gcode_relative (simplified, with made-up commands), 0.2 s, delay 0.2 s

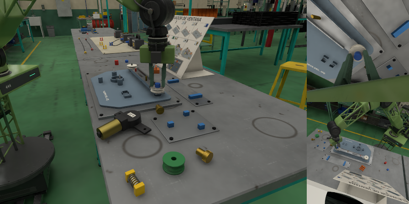R 979 -329 51, 0 0 -100, 100 -8 0, 29. Base. Camera 1014 -997 301, -7 90 -42, 100 7 -1

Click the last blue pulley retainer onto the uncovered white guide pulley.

G91 G1 X-0.8 Y0.5 Z8.4
